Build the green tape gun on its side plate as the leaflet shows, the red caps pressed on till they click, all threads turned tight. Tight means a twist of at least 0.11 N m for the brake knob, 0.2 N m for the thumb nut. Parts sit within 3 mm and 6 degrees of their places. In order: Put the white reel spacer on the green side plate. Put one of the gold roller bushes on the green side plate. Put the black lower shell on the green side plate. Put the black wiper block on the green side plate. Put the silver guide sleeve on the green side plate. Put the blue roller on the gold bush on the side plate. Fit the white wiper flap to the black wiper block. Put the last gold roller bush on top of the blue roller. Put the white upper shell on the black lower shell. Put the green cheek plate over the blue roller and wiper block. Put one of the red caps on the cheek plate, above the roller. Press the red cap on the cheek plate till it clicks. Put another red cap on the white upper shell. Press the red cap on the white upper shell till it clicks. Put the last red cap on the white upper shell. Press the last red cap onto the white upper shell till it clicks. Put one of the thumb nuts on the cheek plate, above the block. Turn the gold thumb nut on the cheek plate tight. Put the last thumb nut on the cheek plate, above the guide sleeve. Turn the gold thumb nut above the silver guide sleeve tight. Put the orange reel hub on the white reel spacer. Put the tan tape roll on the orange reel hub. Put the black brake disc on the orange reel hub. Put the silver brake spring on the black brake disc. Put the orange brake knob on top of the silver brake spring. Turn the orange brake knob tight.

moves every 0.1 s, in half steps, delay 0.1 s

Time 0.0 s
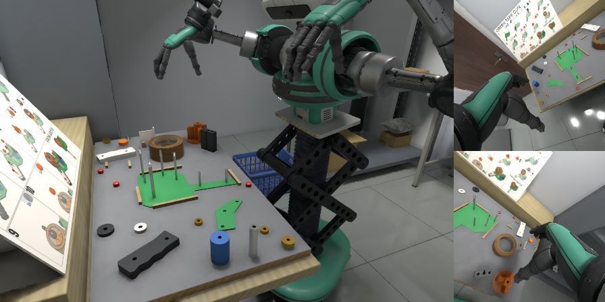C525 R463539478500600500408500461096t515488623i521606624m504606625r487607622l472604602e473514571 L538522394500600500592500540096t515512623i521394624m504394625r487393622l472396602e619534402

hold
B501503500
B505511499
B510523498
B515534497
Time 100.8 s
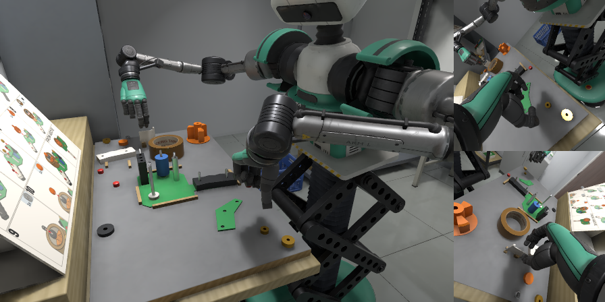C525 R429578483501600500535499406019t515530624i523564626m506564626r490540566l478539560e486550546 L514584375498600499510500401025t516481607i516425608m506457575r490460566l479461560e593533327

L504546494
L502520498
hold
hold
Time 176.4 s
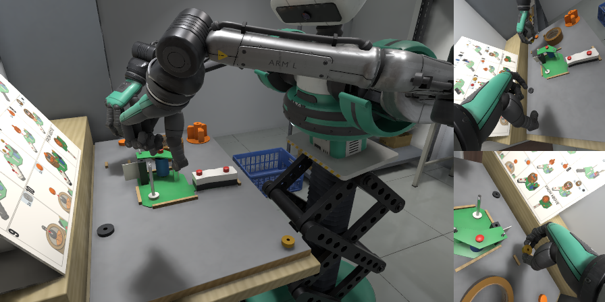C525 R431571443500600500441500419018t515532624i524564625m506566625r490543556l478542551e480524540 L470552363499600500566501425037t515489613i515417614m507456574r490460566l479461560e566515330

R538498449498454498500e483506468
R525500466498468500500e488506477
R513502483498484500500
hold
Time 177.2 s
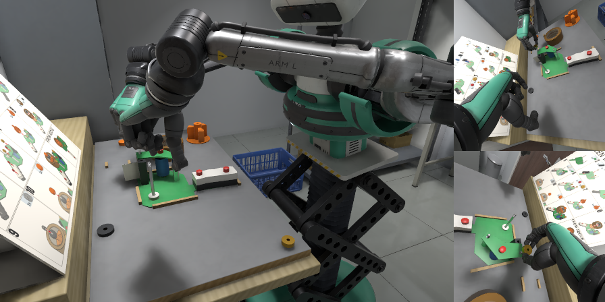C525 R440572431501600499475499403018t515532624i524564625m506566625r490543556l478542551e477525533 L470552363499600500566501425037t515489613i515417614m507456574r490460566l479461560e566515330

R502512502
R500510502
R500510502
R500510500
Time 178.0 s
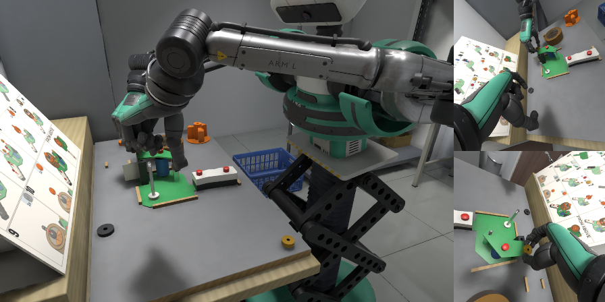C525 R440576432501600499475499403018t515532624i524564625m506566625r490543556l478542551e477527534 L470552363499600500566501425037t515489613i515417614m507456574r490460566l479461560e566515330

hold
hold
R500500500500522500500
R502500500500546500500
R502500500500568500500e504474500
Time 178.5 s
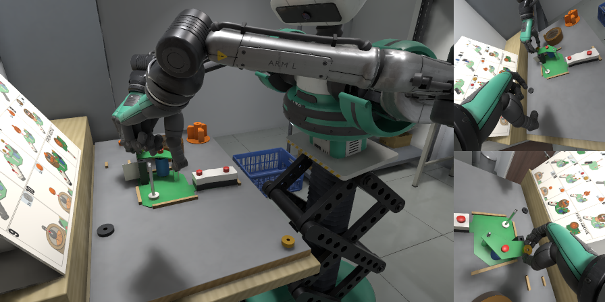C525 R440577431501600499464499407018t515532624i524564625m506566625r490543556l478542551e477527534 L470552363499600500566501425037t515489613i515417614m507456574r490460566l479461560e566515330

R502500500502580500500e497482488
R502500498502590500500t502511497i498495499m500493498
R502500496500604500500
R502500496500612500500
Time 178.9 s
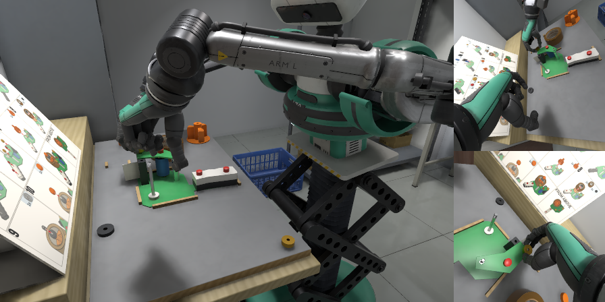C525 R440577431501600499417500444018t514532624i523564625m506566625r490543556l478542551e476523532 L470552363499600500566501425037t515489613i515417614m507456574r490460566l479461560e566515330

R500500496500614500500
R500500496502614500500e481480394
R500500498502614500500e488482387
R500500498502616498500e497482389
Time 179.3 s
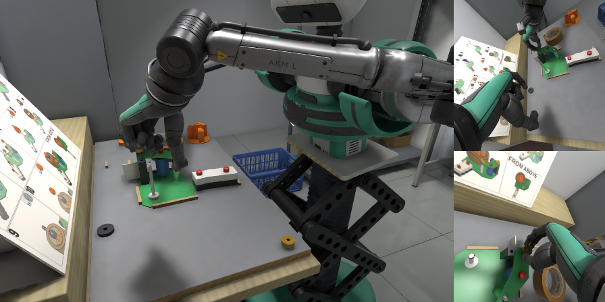C525 R440577431499600498403499524018t514532624i523564625m506565625r490543556l478542551e472520514 L470552363499600500566501425037t515489613i515417614m507456574r490460566l479461560e566515330

R500502498502614498500e512464389
R500502498502614498500e523454390
R500500498502616498500
R498500498502616498500e519514415
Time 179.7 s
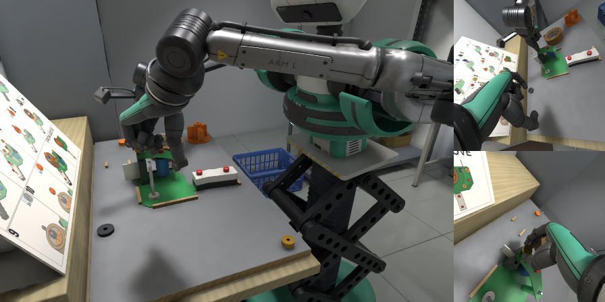C525 R439576431498600499454500589018t515532624i523564625m506565625r490543556l478542551e474513491 L470552363499600500566501425037t515489613i515417614m507456574r490460566l479461560e566515330

R498502500500614498500e518520427
R500500500500592500500e517514445
R500500498500546500500
R500500498500512500500
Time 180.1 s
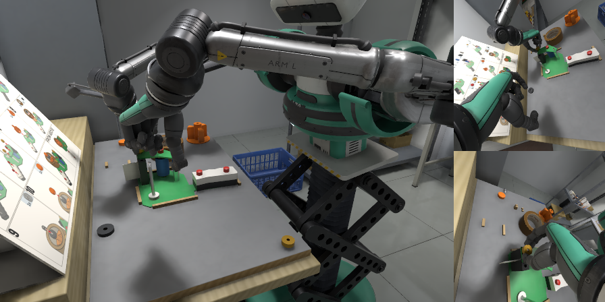C525 R439576431499600501525499597018t515532624i523564625m506566625r490543556l478542551e477517475 L470552363499600500566501425037t515489613i515417614m507456574r490460566l479461560e566516330

hold
hold
R502500500498494500500t501507498i500497499m500496499
R502500500498488500500t500501500i500499500m500499500
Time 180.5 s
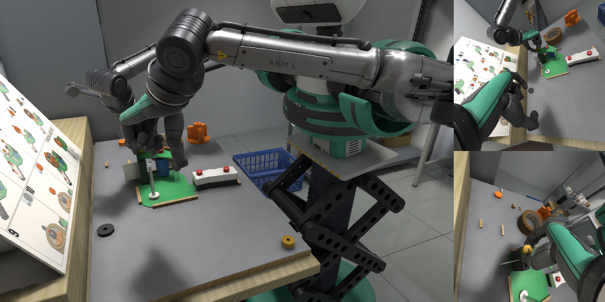C525 R439576431499600501525499597018t515532624i523564625m506565625r490543556l478542551e477517474 L470552363499600500566501425037t515489613i515417614m507456574r490460566l479461560e566516330

R500500500500482500500t500499500i500501500m500501500
R502500500500470500500t499498500i500502500m500502500
R502500500500440500500t499498500i500502500m500503500e500466528
R504500498500410500500t499498500i500503500m500503500
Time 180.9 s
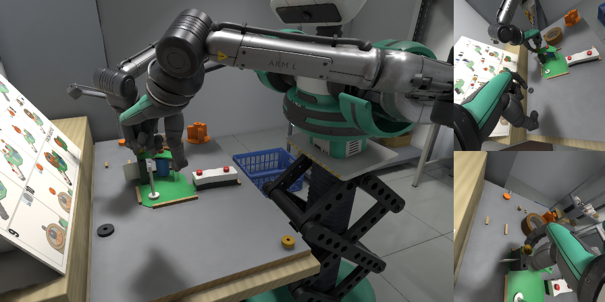C525 R439577430499600500506500600022t515530624i523566625m506567625r490543556l478542551e477515477 L470552363499600500566501425037t515489613i515417614m507456574r490460566l479461560e566516330

R504498500500394500500t500493500i500506500m500505500r500499502l500499501
R504498502500392500500m500503500r500498506l501498505e500454570
R504498502500392500500t500494500i500503500r500499504l501497505
R504498502500392500500r500497504l501498505
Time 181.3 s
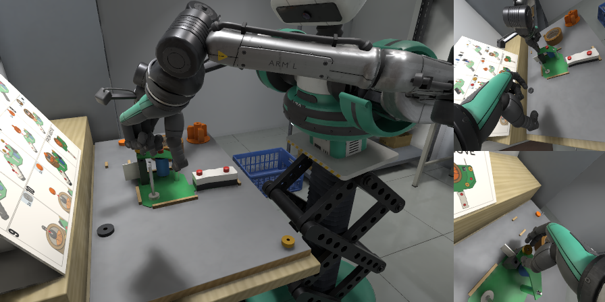C525 R439577431499600500427499569034t515523624i523572625m506572625r490541560l478540555e477503493 L470552363499600500566501425037t515489613i515417614m507456574r490460566l479461560e566515330

R504500502500392500500r500498504l500500503e502484597
R502500504500392500500l500500503
R502500504498392500500e507508605
R500498504498392500500r500500502
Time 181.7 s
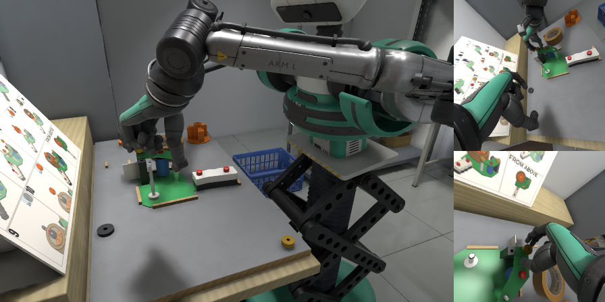C525 R440577431499600500400499505035t515522624i523572625m506572625r490539564l478539558e477502508 L470552363499600500566501425037t515489613i515417614m507456574r490460566l479461560e566515330

R500498504498396500500r500501501l501500501e510528589
R498500504498400500500r500501501
R498500504498410500500r500501501
R496500504498418500500
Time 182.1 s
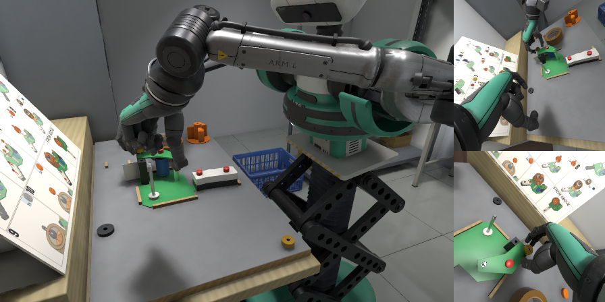C525 R441577432500600500430500429035t515522624i523572625m506572625r490540566l479539559e479509530 L470552363499600500566501425037t515489613i515417614m507456574r490460566l479461560e566515330

R494500501500422498500
R494500501500422498500e485572511 Le502500500
R494500503498420498500e480592502
R494504505500412498500e476588478
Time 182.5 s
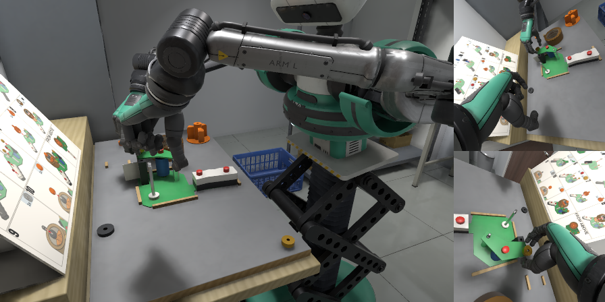C525 R440576431500600500474500403035t515522624i523572625m506572625r490540566l479539559e478517532 L470552363498600500566501425037t515489613i515417614m507456574r490460566l479461560e566515330

R496502504500402498500
R498502500500394498500
R498500496500390498500
R500500496500390498500
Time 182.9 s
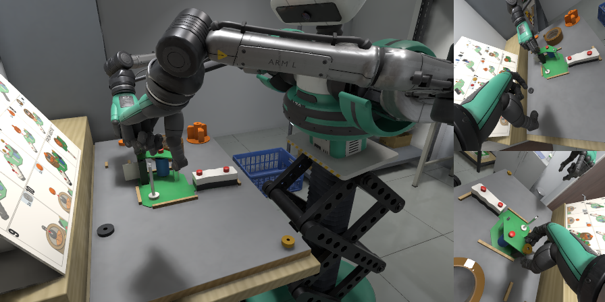C525 R439576432500600500546500411035t515522624i523572625m506572625r490540566l479539559e472531524 L470552363499600500566501425037t515489613i515417614m507456574r490460566l479461560e566515330

R500500496502390498500e489496373
R500500498502412500500
R502496498502454500500
hold
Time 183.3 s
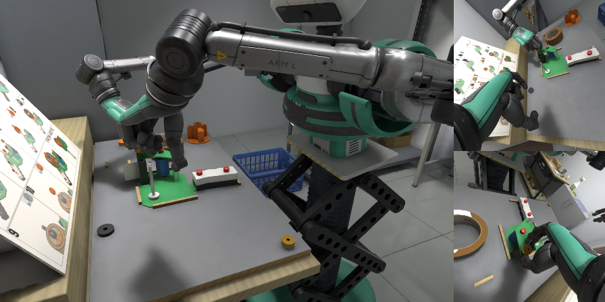C525 R439576431500600499592500460035t515522624i523572625m506572625r490540566l479539559e470532500 L470552363499600500566501425037t515489613i515417614m507456574r490460566l479461560e566515330

R500500502502498500500
R500500502
hold
R500500500500502500500t500504500i500496500m500495500
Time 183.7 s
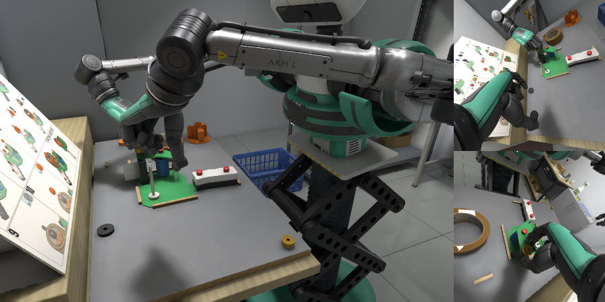C525 R439576431500600500593500463035t515522624i523572625m506572625r490540566l479539559e470532498 L470552363499600500566501425037t515489613i515417614m507456574r490460566l479461560e566515330

R500500500500506500500t500510500i500490500m500490500
R500500500500512500500t500511500i500489500m500488500
R500500500500514500500t501501500i501500500m500499500
R500500502502518500500t501503499i500500499m500499498r500500499l500500499e498494518
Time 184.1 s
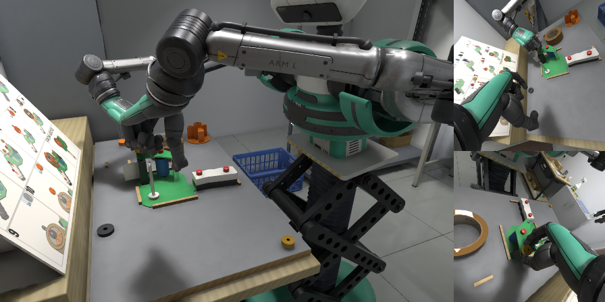C525 R439576431500600500590500456020t514529625i524564626m506564626r490540566l479539559e470532500 L470552363499600500566501425037t515489613i515417614m507456574r490460566l479461560e566515330

R498500502500522500500t502511496i499497498m500496497r500500497l500500497
R500500502500542500500t501511497
R502500502500574500500t501508498r500500497
R502500504500600500500r500500497l501500498e515490610
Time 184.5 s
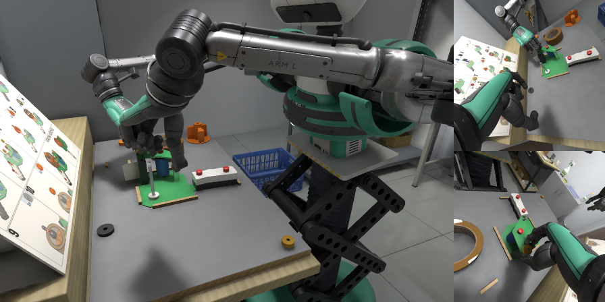C525 R439577431501600501571500429019t515532623i524565625m506565625r490540563l479539557e470532511 L470552363499600500566501425037t515489613i515417614m507456574r490460566l479461560e566515330

R502500504498610502500t501510497i499495499m499495498l501501498
R502498502498608502500t501511496i499494498m499494497r500500497l501501498
R502498500498600500500t502512496i499493498m500493497r500500497l500500498e526466568
R502498500498594500500t502515495i499490497m500490497l500500498e524450546
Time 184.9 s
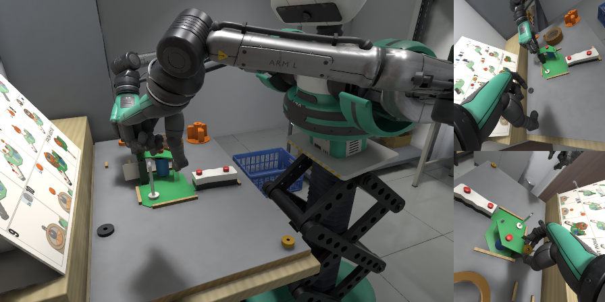C525 R439577432501600501500501400018t515532623i524565625m506564624r490540560l479540554e475527530 L470552363499600500566501425037t515489613i515417614m507456574r490460566l479461560e566515330

R504498498498590500500i499491498m500491498r500501497l500500498
R504498498500586502500l500501498
R504498498500586502500e507458493
R504498498500586500500e500454472
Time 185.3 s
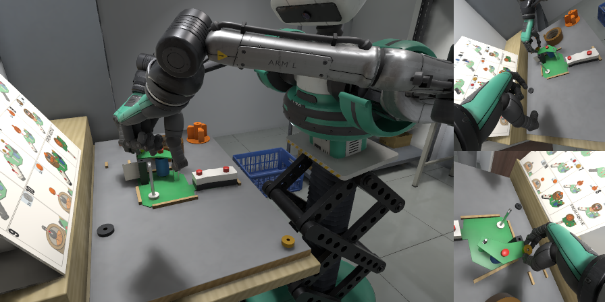C525 R440577432501600500446500416017t515532623i524564625m506564625r491541557l479541552e478520533 L470552363499600500566501425037t515489613i515417614m507456574r490460566l479461560e566515330

R502498498500588500500m500491496r499501499l500501499
R502500496502598500500e488464435
R502498496502606500500
R500498496502610500500m500492497r500502499e485474398
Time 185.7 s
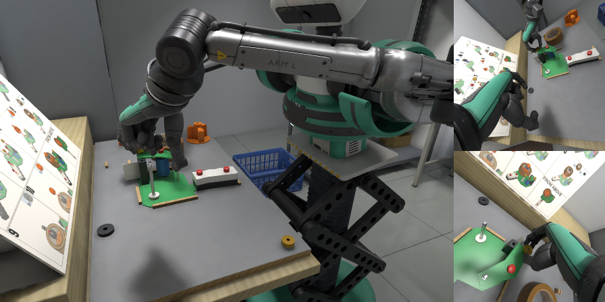C525 R440577431501600498405500469017t514532623i524564625m506564625r490542556l478542551e477512526 L470552363499600500566501425037t515489613i515417614m507456574r490460566l479461560e566515330

R500498496504612500500
R500498496504612500500e491496391
R498500498504612500500
R498498498504612500500e501516398
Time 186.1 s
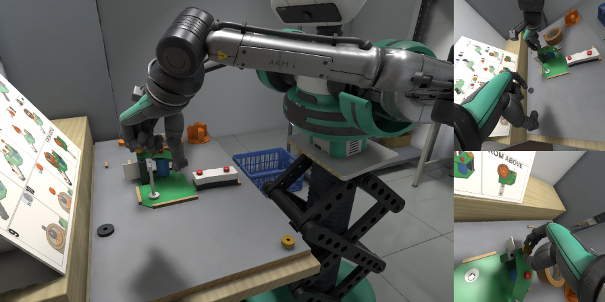C525 R440577431499600498412500548017t514532623i524564625m506564625r490543555l478542551e474509505 L470552363499600500566501425037t515489613i515417614m507456574r490460566l479461560e566515330

R500500500502612500500e510510403 Le502498500
R500500500502612500500e514514411
R500498500502606498500
R500498500502570498500
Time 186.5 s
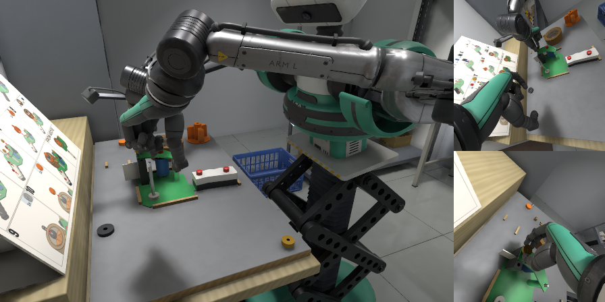C525 R439577431498600500476499597017t515532623i524564625m506563625r490543555l478542551e475511485 L470552363499600500566501425037t515489613i515417614m507456574r490460566l479461560e566515331

hold
R502498502500504500500
hold
R500500500t503515496
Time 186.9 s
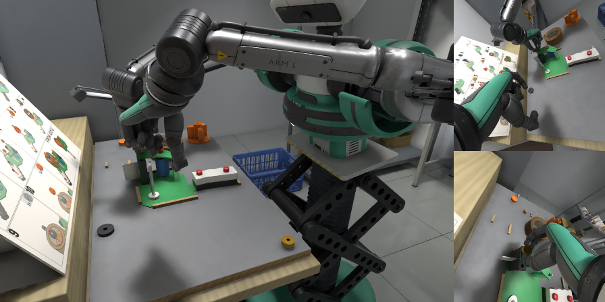C525 R439577431499600501497499600017t515532623i524564625m506563625r490543555l478542551e476515480 L470552363499600500566501425037t515489613i515417614m507456574r490460566l479461560e566515331

R500500500500496500500t501507498i499496499m500496499
R500498500500492500500t499500500i500501500m500501500
R500498500500484500500t500499500
R500500500500478500500t500499500i500502500m500502500
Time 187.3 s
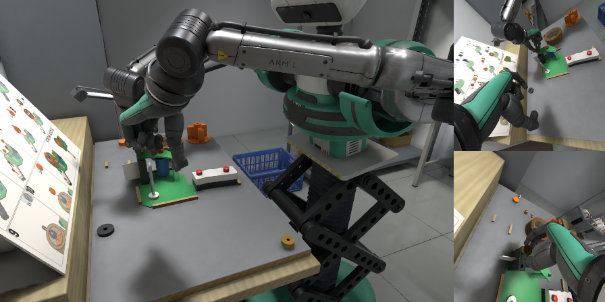C525 R439577431499600501492499600019t515530624i524565625m506564625r490543555l478542551e476515480 L470552363499600500566501425037t515489613i515417614m507456574r490460566l479461560e566515331

R502500500498452500500t500498500i500502500m500502500e498476528
R502498500498418500500t500497500i500503500m500503500
R502498500500396500500t500494500i500505500m500506500r500499502l500499501
R502498500500388500500t500494500r500498506l501498505e499466578
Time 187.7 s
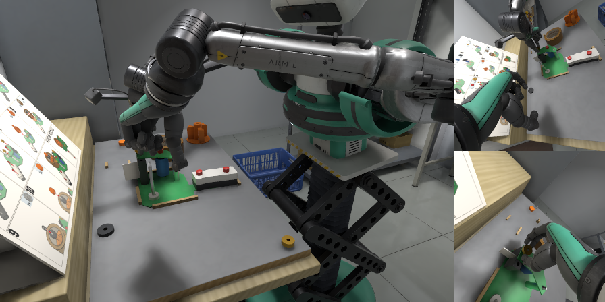C525 R439577431499600500441499581027t515527624i524569625m506568625r490543556l478542551e475509491 L470552363499600500566501425037t515489613i515417614m507456574r490460566l479461560e566515331

R502498502500388500500r500498505l500498504
R504498502500388500500t500497501r500500505l501498504e503486601
R504500502498388500500r500499505l501498503
R502500502498388500500i500501500r500499505e511510609
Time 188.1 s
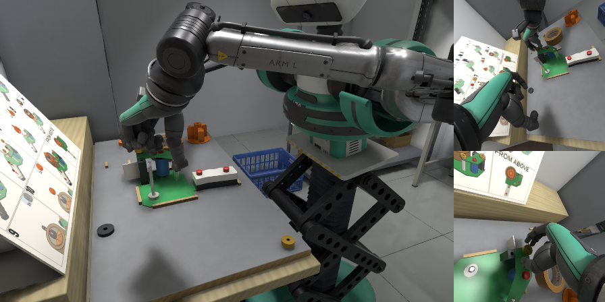C525 R440577431500600500402500520035t515522624i524571625m506572625r490541562l479539556e475505505 L470552363499600500566501425037t515489613i515417614m507456574r490460566l479461560e566515331

R500498502498390500500l500500502
R500498504498392500500
R498500504498400500500e512530567
R496500504498412500500l500500501
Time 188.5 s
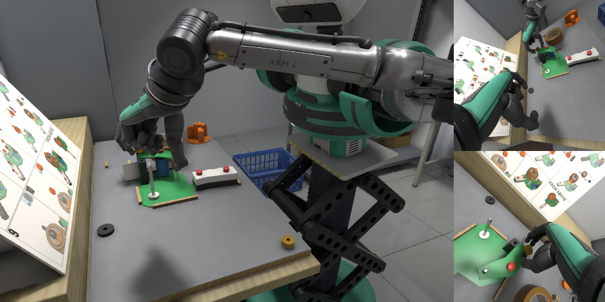C525 R440577431500600500423500436036t515522625i524572625m506572625r490540566l479539558e478511529 L470552363499600500566501425037t515489613i515417614m507456574r490460566l479461560e566515330

R496498502498420500500l500500501
R496498502498422498500
R496500502498420498500e487566507
R496500502498418498500e479582488
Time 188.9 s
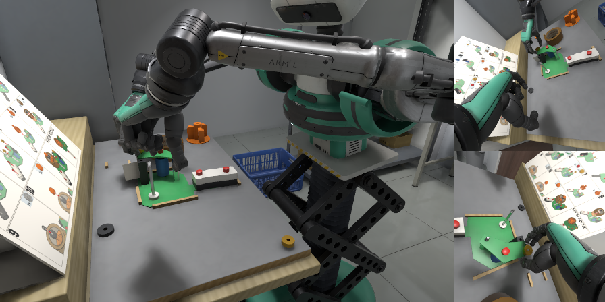C525 R440577431500600500473500404036t515522625i524572625m506572625r490540566l478539559e477520533 L470552363499600500566501425037t515489613i515417614m507456574r490460566l479461560e566515330

R494502503500410498500e477578468
R496500502500396498500
R498502500500388498500
R498500498500388500500e475512393
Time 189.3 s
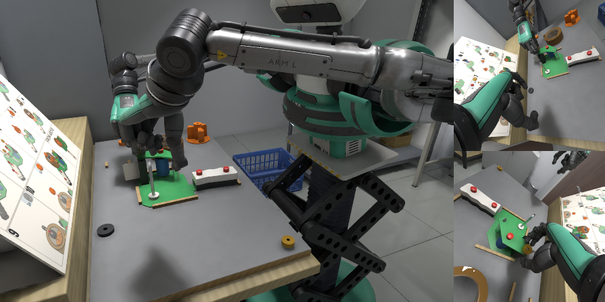C525 R439577432501600500535500406036t515522625i524572625m506572625r490540566l478539559e473531526 L470552363499600500566501425037t515489613i515417614m507456574r490460566l479461560e566515331

R500500496500388500500
R500498496500392500500e493488373
R502498498502428498500
hold
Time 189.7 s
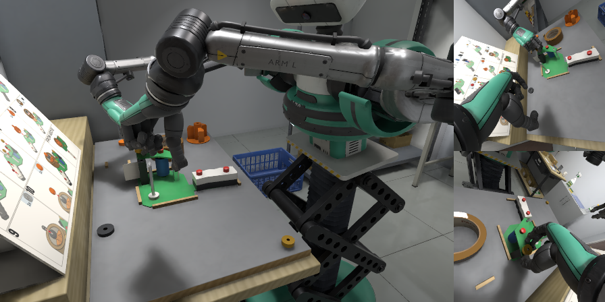C525 R439576431501600499592499461036t515522625i524572625m506572625r490540566l478539559e470532499 L470552363499600500566501425037t515489613i515417614m507456574r490460566l479461560e566515331

hold
R500498502502500500500
hold
hold
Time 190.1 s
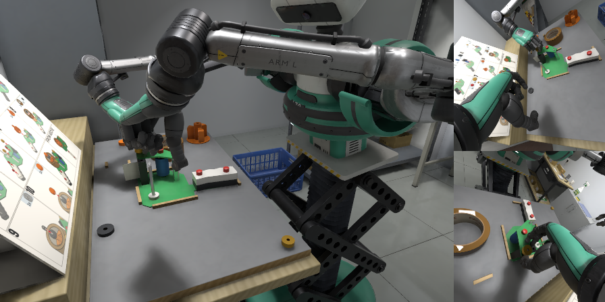C525 R439576431501600500593499463036t515522625i524572625m506572625r490540566l478539559e470532497 L470552363499600500566501425037t515489613i515417614m507456574r490460566l479461560e566515331

R500500498500504502500t500503500i500499500m501498500
R500500500500508502500t500509500i500493500m501492500
R500500502500512500500t500512500i500489500m500488500
R500500502500516500500t500505500i500489500m500489500
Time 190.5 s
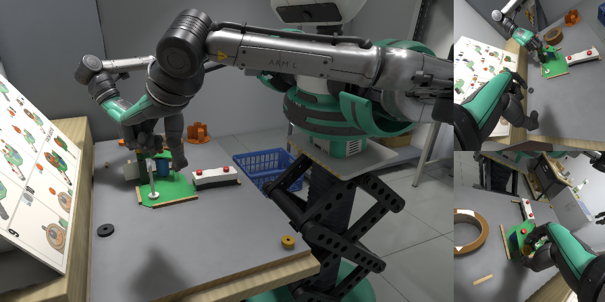C525 R439576431500600500591500458023t515529625i524566625m507566626r490540566l478539559e470532499 L470552363499600500566501425037t515489613i515417614m507456574r490460566l479461560e566515331

R500500500500522500500t500505500i499495500m499500500
R498500500500532500500t501505498i499500499m500497498
R498500502500562500500t502514496i498497499m500494497r500500498l501501499e504496573
R500500502500592502500t503518494i498493498m500490496r500500497l501501497
